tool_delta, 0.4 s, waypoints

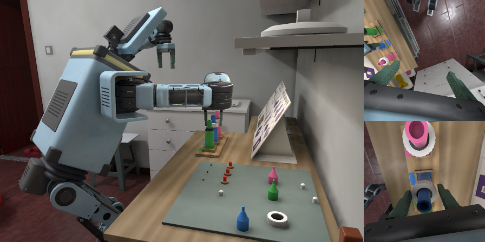R 149 354 1360, 0 100 0, 99 0 -15, 61. L -88 73 1560, 0 100 0, -60 0 80, 110. Base. Camera 476, -1 24 97, 100 3 0

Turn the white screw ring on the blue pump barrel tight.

R500500500500500501451 L500500500 B500500500
